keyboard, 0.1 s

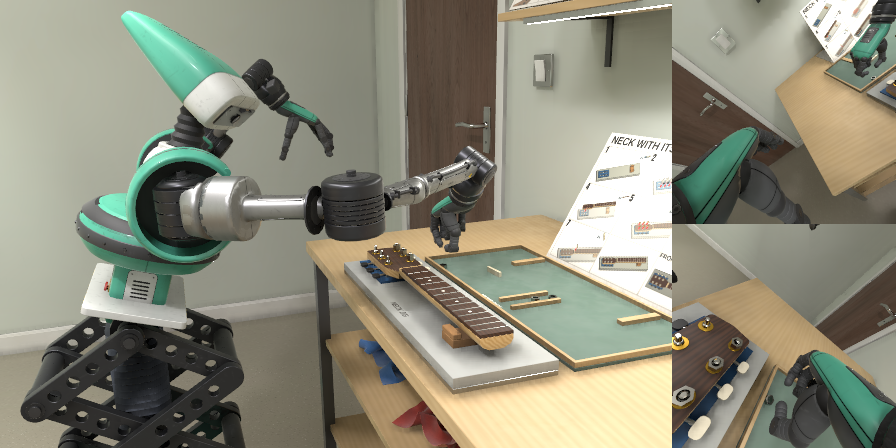R 212 389 1262, 0 100 0, -26 0 97, 13, tips 17 27 106, 17 66 108, 7 44 74, -10 40 66, -22 39 59. L -83 208 1537, 0 100 0, -97 0 -26, 96, tips 15 12 123, 21 -106 124, 4 -106 125, -13 -107 122, -28 -104 102. Base. Camera 432, -1 25 97, 100 5 0

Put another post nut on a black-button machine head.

R> f8 x1
